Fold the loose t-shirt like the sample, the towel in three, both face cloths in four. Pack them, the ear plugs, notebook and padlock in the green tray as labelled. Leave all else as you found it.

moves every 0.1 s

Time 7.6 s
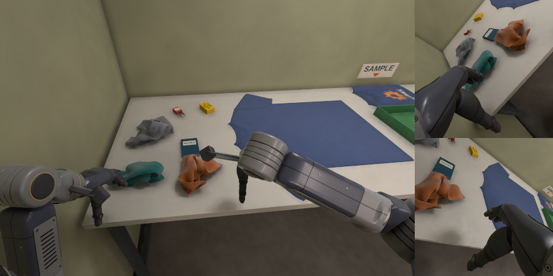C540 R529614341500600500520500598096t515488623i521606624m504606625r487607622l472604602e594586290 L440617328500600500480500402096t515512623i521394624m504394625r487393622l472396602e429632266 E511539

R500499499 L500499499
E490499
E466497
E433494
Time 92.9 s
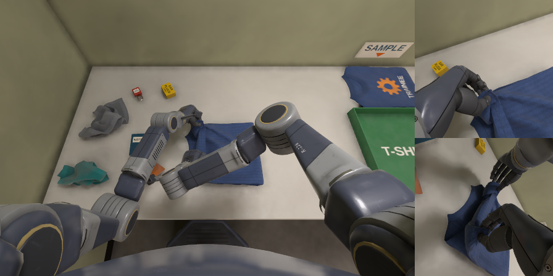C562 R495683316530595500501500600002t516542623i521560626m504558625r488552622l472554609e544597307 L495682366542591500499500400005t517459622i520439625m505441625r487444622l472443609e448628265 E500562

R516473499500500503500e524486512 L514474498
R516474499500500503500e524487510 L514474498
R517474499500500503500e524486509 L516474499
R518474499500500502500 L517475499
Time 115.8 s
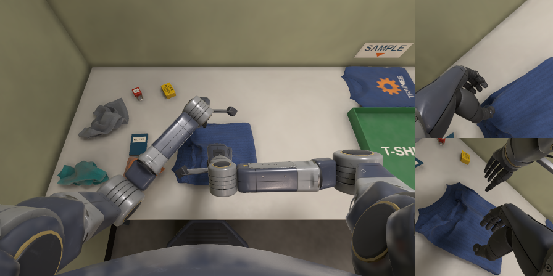C562 R509667313500600500501500600041t515519625i521575626m504575626r487576622l473578609e588610286 L501670362500600500499500400043t515482624i521425625m504425625r487424622l472422609e450625275 E500562

R522496497 L512500493
R529495496e528482497 L514500492i500496500m500497500r500496500l501496500
R532495495e530478496 L514501491t500503500i500496500m500496500r500496500l501497500
R532495495e529478494 L514502491t500503500l500497500
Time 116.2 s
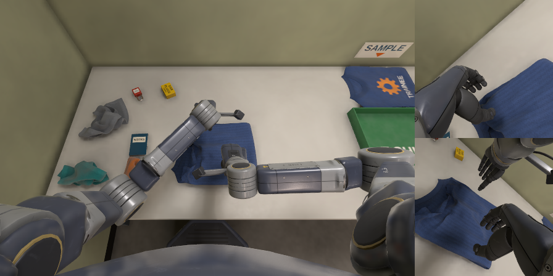C562 R521665312500600500501500600041t515519625i521575626m504575626r487576622l473578609e599603284 L507670359500600500499500400052t515486624i521420625m504420625r487419622l473417609e451625275 E500562

R530495495e528478492 L513503491t500505500i500496500m500496500r500496500l500497500
R530496495e528477490 L513503491m500497500l500497500
R530496495e526475489 L513503491t500505500i500495500m500495500r500495500
R531496495e525474488 L512503491l500497500
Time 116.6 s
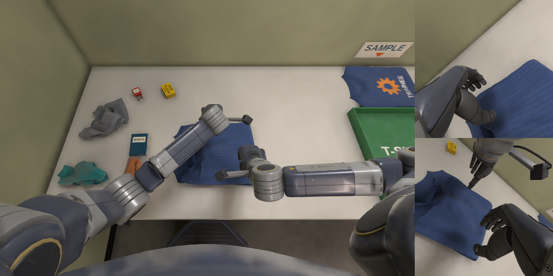C562 R534663310500600500501500600041t515519625i521575626m504575626r487576622l473578609e611593279 L513672355500600500499500400061t515491624i522415625m504415625r487415622l472413609e453625275 E500562

R531497495 L512503490t500505500i499495500m500495500r500495500l501498500
R530498495 L511504490l500496499
R530498495 L511504491t500505500i500495500m500495500r501495500l500495498
R531498495e521480466 L510505491t500504500
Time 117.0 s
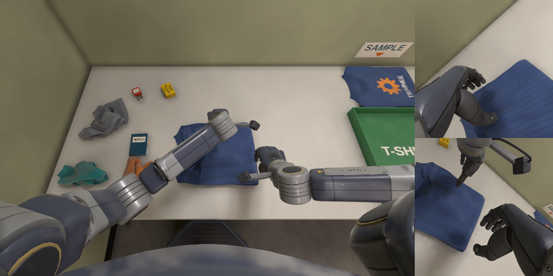C562 R548662308500600500501500600041t515519625i521575626m504575626r487576622l473578609e620581272 L518673351500600500499500400072t515496625i521410626m504410625r487409622l473408608e455625275 E500562

R531498495e519492445 L510504490t500505500i500495500m500495500r500495500l500495498
R530499494e514497438 L510504490t500504500m500496500r500496500
R530500494e509493446 L511505488t500505500i500496500m500495500r500495500l499495498
R531500495e506486459 L511506488t500504500i500496500m500496500r500496500l499496498
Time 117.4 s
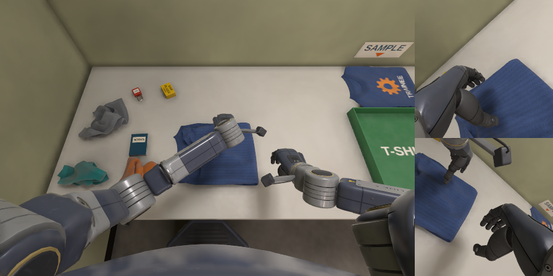C562 R562662306500600500501500600041t515519625i521575626m504575626r487576622l473578609e626578248 L523676347500600500499500400083t515502625i521404626m504404625r488403622l472404606e457624276 E500562

R531499495e505480470 L510508488t500505500i500496500m500496500r500496500l500496498
R530499496e504479475 L509508489t500504500i500496500m500496500r500496500l500496498
R530500495 L509509489t500504499i500496499m500496500r500496500l500495498
R531500495500500500500 L508509490t500503499i500496499m500495500r500495500l500496498
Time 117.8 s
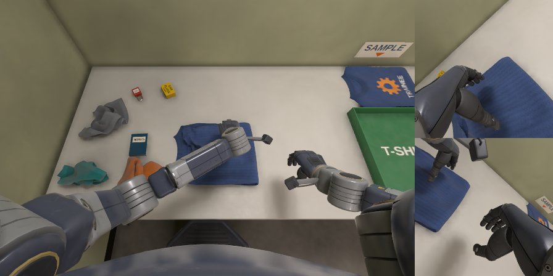C562 R576662304500600500501500600041t515519625i521575626m504575626r487576622l473578609e628569235 L528680342500600500499500400094t515508624i521398625m504399625r488398622l472400604e459624275 E500562

R531499494 L506510492t500504499i500497499m500496500r500496500l500496498
R530499494 L505510494
R530500494 L502512496i500498500m500498500r500498500
R530501495 L500513498
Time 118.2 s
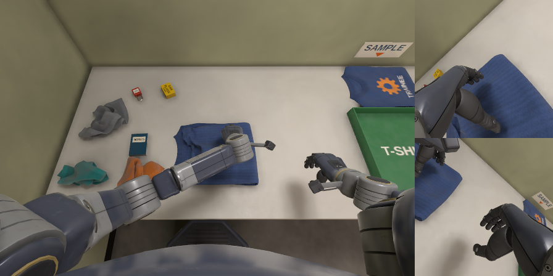C562 R590662302500600500501500600041t515519625i521575626m504575626r487576622l473578609e627560229 L530685340500600500499500400096t515512623i521395624m504395625r487394622l472396602e460624275 E500562

R530503495 L499515499
R529504494 L499517499
R523504494 L499515499
R516503496 L499510499
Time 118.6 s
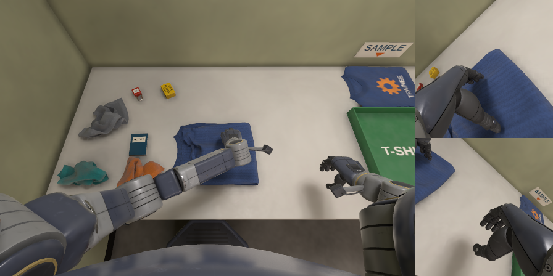C562 R602664300500600500501500600041t515519625i521575626m504575626r487576622l473578609e626557224 L530692340500600500499500400096t515512623i521396625m504394625r487393622l472396602e462624276 E500562

R508501498 L499505499
hold
hold
hold
hold
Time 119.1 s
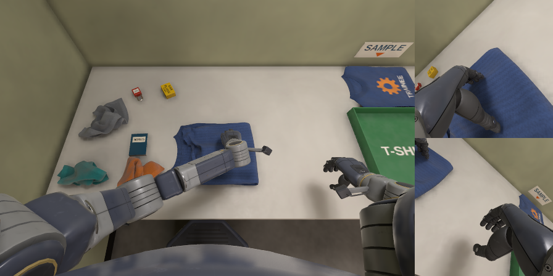C562 R605665299500600500501500600041t515519625i521575626m504575626r487576622l473578609e626557224 L530693340500600500499500400096t515512623i521396625m504394625r487393622l472396602e462624276 E500562

hold
R498500499 L498499499
R497499499
L498500499
R499499499
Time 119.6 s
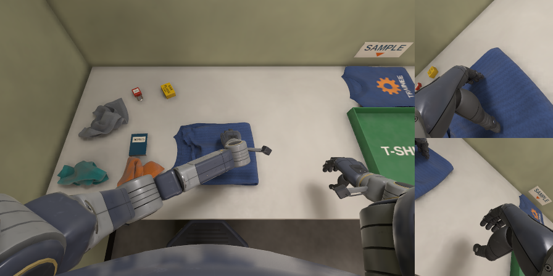C562 R604665299500600500501500600041t515519625i521575626m504575626r487576622l473578609e626557224 L530693340500600500499500400096t515512623i521396625m504394625r487393622l472396602e462624275 E500562

hold
hold
L499500499
L499501499
L499502499
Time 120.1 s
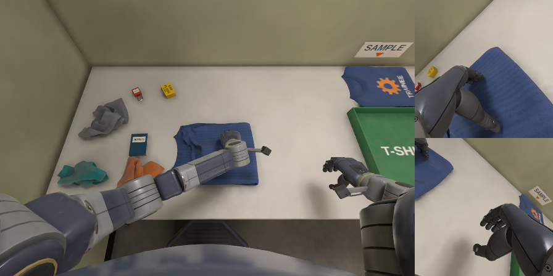C562 R604665299500600500501500600041t515519625i521575626m504575626r487576622l473578609e626557224 L530694340500600500499500400096t515512623i521396625m504394625r487393622l472396602e462624275 E500562

L499502499
L499502499
L500502499
L500502499
